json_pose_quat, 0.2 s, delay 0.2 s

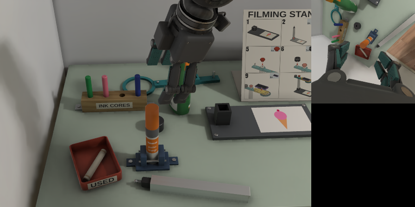R 804 60 261, 34 13 -93, -93 15 -33, 80. Camera 277 315 663, 72 -32 -62, -40 -92 0
{"arm": {"position": [0.804, 0.060, 0.261], "rotation": [0.177, -0.650, 0.736, -0.065], "gripper": 0.080}}

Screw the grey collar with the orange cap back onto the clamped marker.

{"arm": {"position": [0.798, 0.058, 0.268], "rotation": [0.207, -0.645, 0.732, -0.073]}}
